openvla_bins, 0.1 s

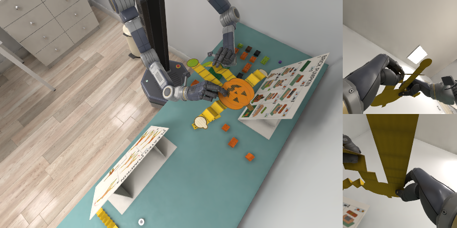R 204 -79 656, 95 29 -9, -1 -29 -96, 0, tips 15 40 124, 24 49 125, 9 51 124, -9 40 60, -20 38 54. L 188 -210 721, -53 71 -46, 2 55 83, 0, tips 15 -45 123, 21 -54 125, 4 -51 124, -10 -40 60, -21 -39 55. Base. Camera 920, -4 -37 -93

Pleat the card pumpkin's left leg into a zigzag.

128 128 128 128 128 128 0 128 128 128 128 128 128 128 128 128 128 128 128 128 128 128 130 129 126 136 121 131 0 128 130 129 128 127 128 128 127 129 128 128 128 128 128 128 128 128 128
